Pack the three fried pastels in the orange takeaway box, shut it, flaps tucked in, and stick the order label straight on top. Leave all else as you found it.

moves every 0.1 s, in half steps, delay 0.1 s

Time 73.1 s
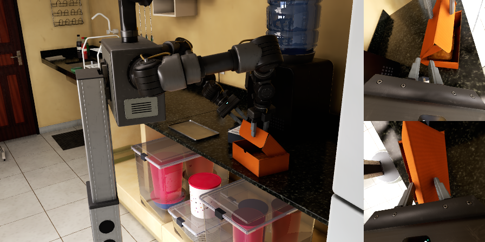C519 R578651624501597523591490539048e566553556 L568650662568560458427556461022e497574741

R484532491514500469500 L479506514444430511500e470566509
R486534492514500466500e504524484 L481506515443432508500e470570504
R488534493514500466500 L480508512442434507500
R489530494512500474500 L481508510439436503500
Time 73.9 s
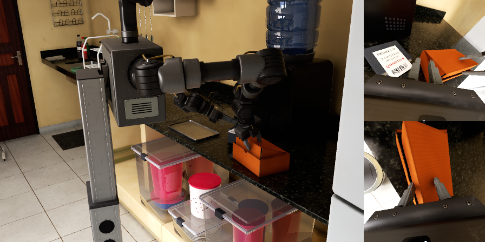C519 R572662621529589535584459536049e568562549 L559652667590543489497481402022e482609740

R489504496485500533500 L477508513433446484500e436636417
R491508495486500534500 L479508514432448479500e411634408
R493512496487500532500 L478506515432448474500e395626400
R493518496486500529500 L475504516431450472500e392606393
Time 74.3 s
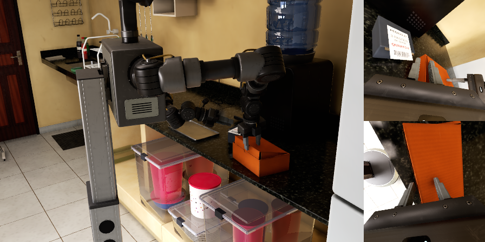C519 R570664620507596526591483539048e568561552 L554653670595532506526436427022e468636725

R494522499487500527500 L473504512427452467500e390590388
R496524500490500522500 L474508513427454463500e395572384
R498520499494500515500 L476516514428456461500e409556382
R500512500497500510500 L482528515437462466500e434538400
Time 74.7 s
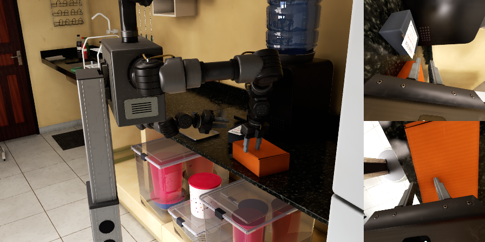C519 R569668620490598518592502539048e567564557 L549655673595518525524405480022e447654703

R501506498 L493540512457474474500
L506550510476484485500
L516558509
L517548507
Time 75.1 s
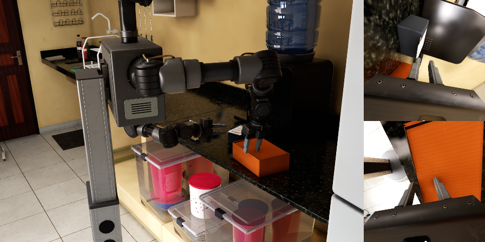C519 R569668620487598518592505540048e567565558 L548664676592512537509401510022e438659689

L510526503
hold
hold
hold
hold
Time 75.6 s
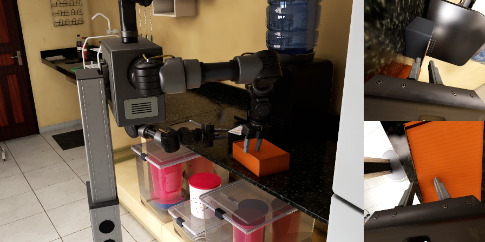C519 R569668620487598518592505540048e567565558 L550669676592512537509401510022e439659689

hold
hold
L503500499
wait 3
R501488498 L514500503
R508470498498500499500 L529498509
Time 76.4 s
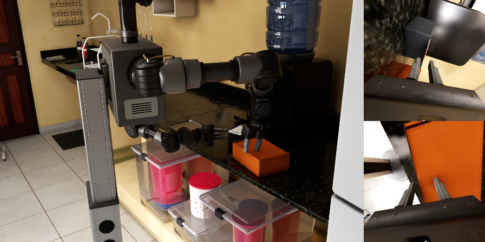C519 R569668620487598518592505540048e567565558 L550669676592512537509401510022e439659689

R538458500496500495500 L538498514
R569460499492500493500 L540498515
R590466499490500490500 L532498513
R593472501490500490500 L522500510499502502500
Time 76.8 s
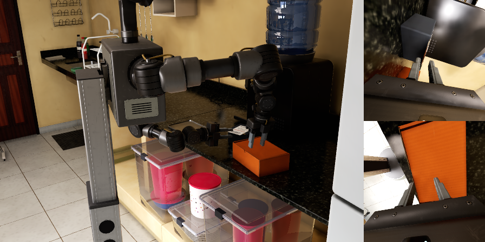C519 R577662620490598515592504539048e567560560 L557669678592512537509401510022e444659689

R580480500491500491500
R558484498493500492500e493504530 L502498501500500500500
R531490497e498508512 L498498499
hold
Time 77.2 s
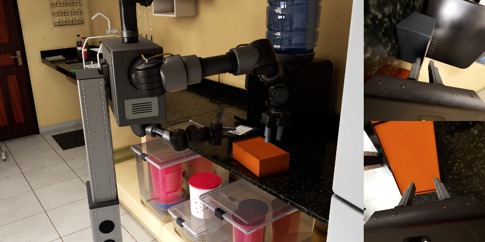C519 R593657620496600508592501539048e565558567 L560669680592513536510401510022e446658690

hold
hold
hold
hold
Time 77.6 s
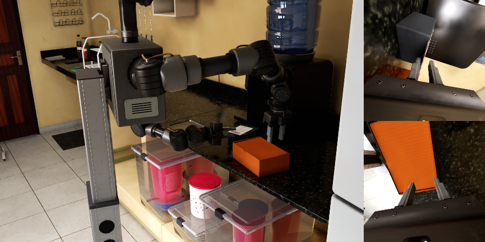C519 R594656619497600508592500539048e565558568 L560668679592513537509401510022e446658690

hold
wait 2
L498500499500500500478
hold
hold
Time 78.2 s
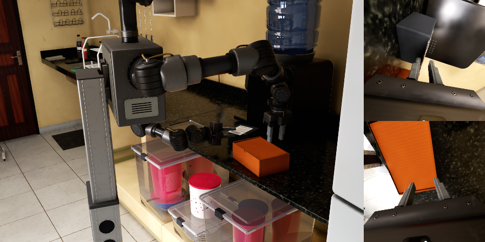C519 R594656619497600508592500539048e565558568 L560669679592513537509401510021e446658690

hold
hold
L500500500
L500496500
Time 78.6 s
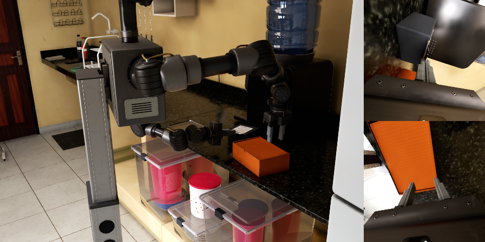C519 R594656619497600508592500539048e565558568 L560668679592512537509401510000e446658690

L496492498
L494482494
L490472490500502500500
L488456480501506498500
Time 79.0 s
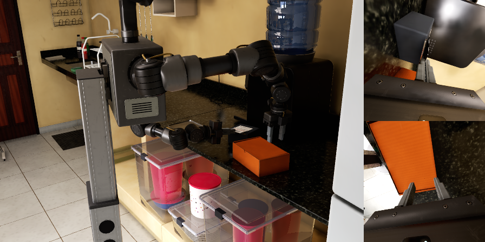C519 R594657619497600508592500539048e565558568 L559666679592513536509401510000e446659690

L486442472501512498500e496496520
L495444451501518498500
L511458429502522496500
L525478404502524496500
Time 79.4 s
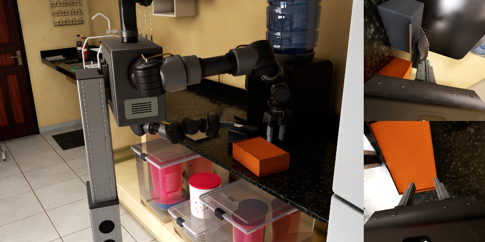C519 R594656619497600508592500539048e565558568 L557655671596511527509401509000e445658692

L532490395502524496500
L533498393502522496500
L533500393502522496500e543500467
L535502389502524496500
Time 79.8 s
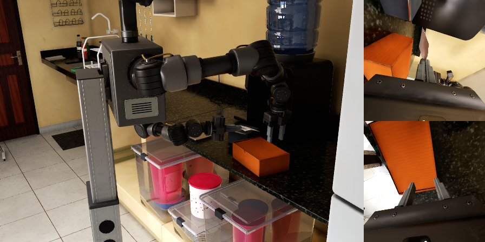C519 R594656619497600508592500539048e565558568 L564654649599509512508400506000e451659686

R499500502 L538502384502526496500
L531506401502522496500
L517510439
L506512476502506501500
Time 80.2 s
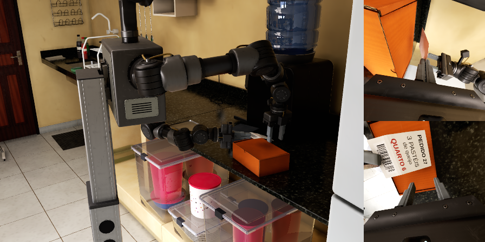C519 R594657619497600508592500539048e565558568 L571654628600506496506400503000e460658678

hold
hold
L499500502
hold
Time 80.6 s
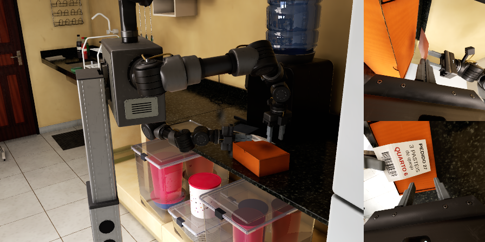C519 R594656620497600508592500539048e565558568 L571656627600506495507400503000e461658677

hold
hold
R500500500500500500466 L500508500
R498500504 L500518500
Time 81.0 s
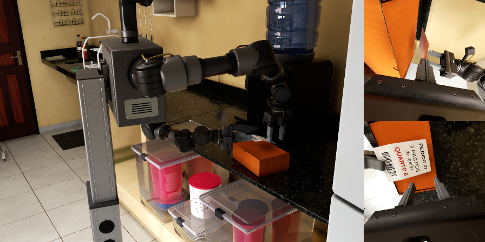C519 R594657619497600508592500539048e565558568 L571656626600506495507400502000e461658677

R493506517 L499528497497498505500
R488512534 L499532497493498512500
R480518557500502500500 L498528499490500522500
R476524569 L497522501488500530500
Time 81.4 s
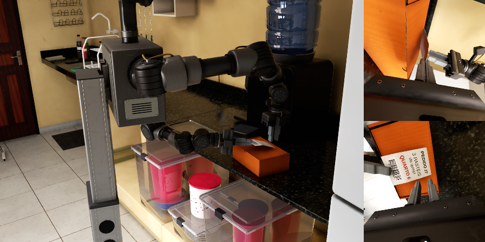C519 R593658624497600508592500539014e564560571 L571662626599512495512401506000e461658675

R481530556 L498514504487500527500
R489538533 L498510499491500520500
R496536511 L499504497496500511500
R499530502 L500500496
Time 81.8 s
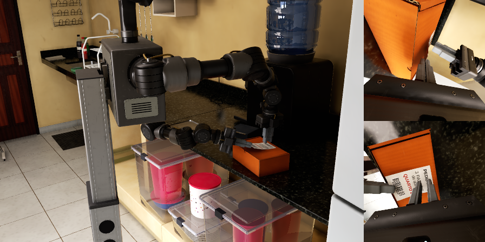C519 R589665634496600508592500538014e560566581 L570664626596528494529405513000e461658675

R501518498
R500512500
R499506502
hold
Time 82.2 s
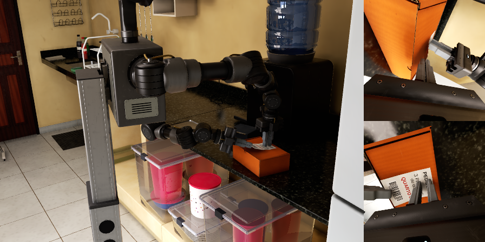C519 R589668634497600508592500538014e560569583 L571664626595529494530405513000e461658675

hold
L498500499500500500513
L497500501
L496500500
hold
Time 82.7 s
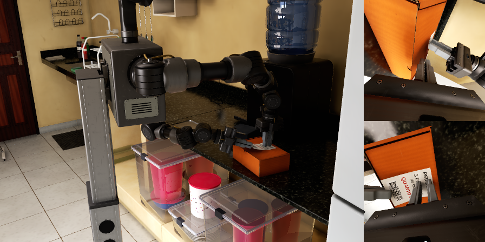C519 R589668634497600508592500538014e560569583 L571664626595529494530405512010e461658675

L493500501
L489500503
L477500504
L467498507
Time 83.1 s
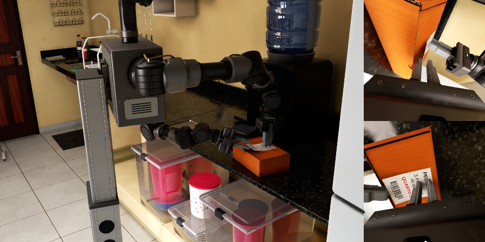C519 R589668634497600508592500538014e560569583 L569664626595529494530405513013e460659675

R496494500 L459492512e473504517
R489484496 L455484521
R461482483 L442474535
R432490470 L432464545
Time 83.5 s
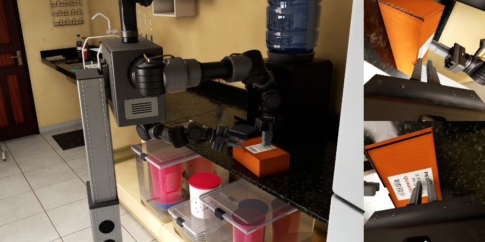C519 R588667634497600508592500539014e560568582 L561663629595529494530405513013e454660678

R434504471499502502500 L436466542
R456516481 L453474531
R480520491497500505500 L476488519
R496516500 L495498509
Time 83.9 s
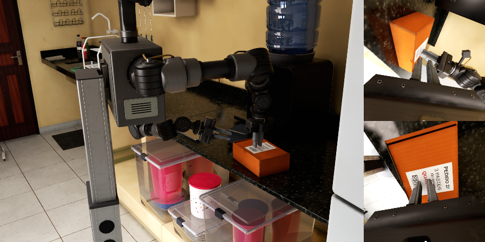C519 R577667629497600508593500538014e563566573 L548656636595529493530405512013e444660685

R502510501505500491500
R498506499511500476500
R498506499509500480500
R498504499
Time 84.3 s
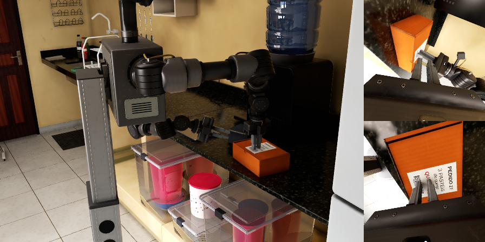C519 R576669629503599510592493538014e564566571 L547656638595529494530405513013e443660686

R500492500500500504500
R500482500498500508500
R502482501
hold
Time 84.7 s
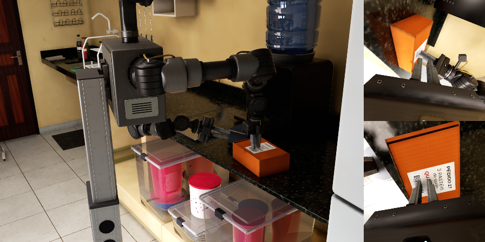C519 R576667629504599511592492538014e565565570 L548656638595529494530405513013e443660685

R498498499 L498498499
hold
hold
hold
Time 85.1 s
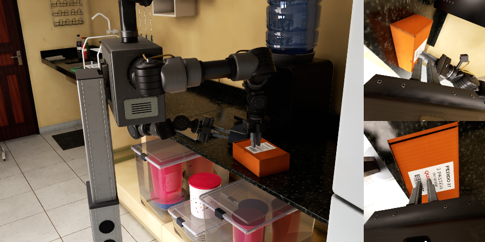C519 R576666628503599511592493538014e564564570 L547656638595529494530405513013e443660685

R500482500497500505540 L494484511500500500540
R500462496495500509540 L489462524500500500540
R503442477497500510540 L483440539500500500540
R506434455496500507530 L479428548500500500536
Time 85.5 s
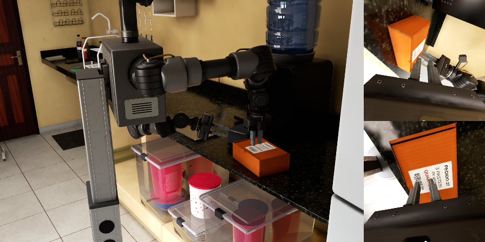C519 R576662628500600509593496538029e564562570 L547652640595529494530405513024e442660686

R511434438 L482434542
R514438428 L486452529e504500500
R514440424 L494474515e504500500
R515442426 L497490505e501500498
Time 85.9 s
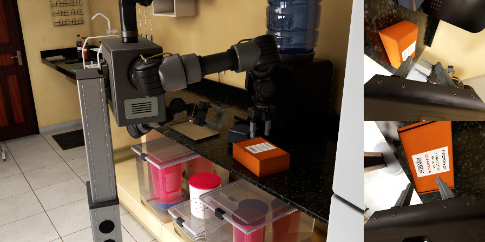C519 R578649617497600508593499538059e566551558 L543639648595530493530405512060e442660687

R510454439 Le499502497
R507466458
R503482479
R501494494
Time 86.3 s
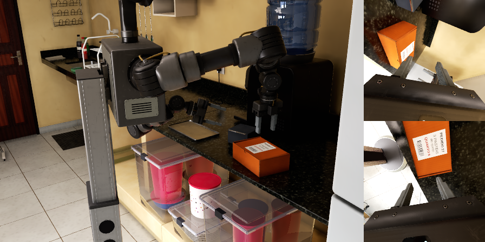C519 R580639604497600508593499538059e565544545 L543638649595529494530405512060e442660687

hold
hold
L500500500
hold
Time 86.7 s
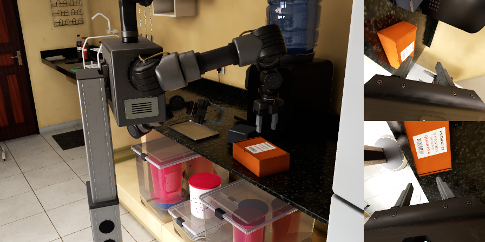C519 R581639604497600508593500538059e565543545 L543638649595529494530405513060e442660687

hold
hold
R500500500
hold
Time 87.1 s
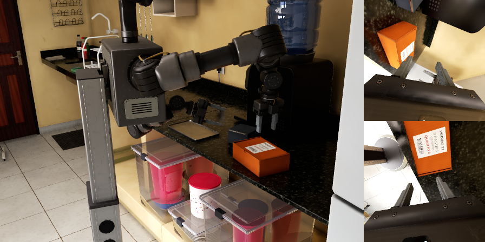C519 R581639603497600508593500538059e565543545 L543638649595529494530405513060e442660687

hold
hold
hold
hold
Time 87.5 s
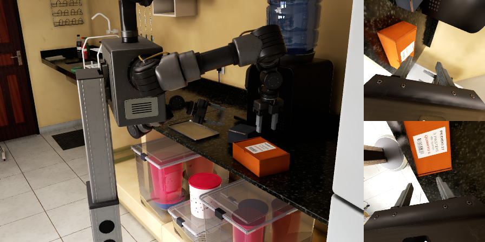C519 R581639603497600508593500538059e565543545 L543638649595529494530405513060e442660687

done
